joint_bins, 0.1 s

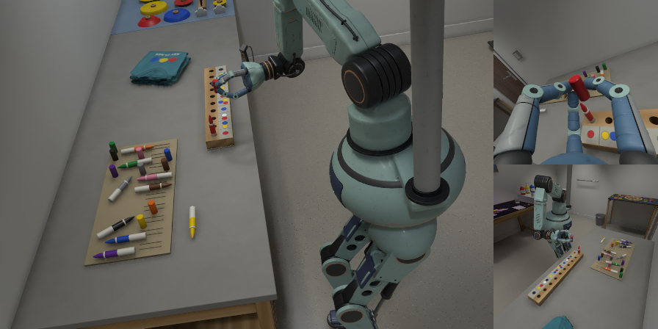R joints 67 59 105 93 95 -18, 389 -343 970, 93 37 -1, 19 -50 -84, 15, tips 0 -14 144, 19 11 147, -10 1 142. Torso joints 300. Base. Camera 214 942 1720, 8 -76 -64, -99 1 -13

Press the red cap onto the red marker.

128 128 129 128 128 128 1 128 128 128 128 128 128 128 128 128 128 135 133 131
